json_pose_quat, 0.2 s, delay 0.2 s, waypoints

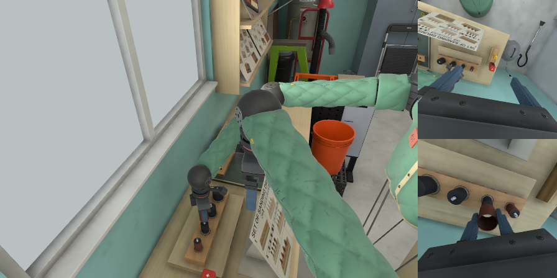R 832 133 186, 0 0 -100, -44 90 0, 37. L 619 318 583, 0 0 -100, 0 100 0, 110. Base. Camera 581 770 1058, 25 -77 -59, -96 -26 -6
{"right": {"position": [0.832, 0.133, 0.186], "rotation": [0.001, -0.226, 0.974, 0.000], "gripper": 0.037}, "left": {"position": [0.619, 0.318, 0.583], "rotation": [0.001, 0.001, -1.000, 0.000], "gripper": 0.110}, "base": [0.000, 0.000, 0.000]}

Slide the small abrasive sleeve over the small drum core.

{"right": {"position": [0.833, 0.136, 0.180], "rotation": [0.002, -0.232, 0.973, -0.001], "gripper": 0.031}, "left": {"position": [0.620, 0.318, 0.583], "rotation": [0.001, 0.000, -1.000, -0.001]}}
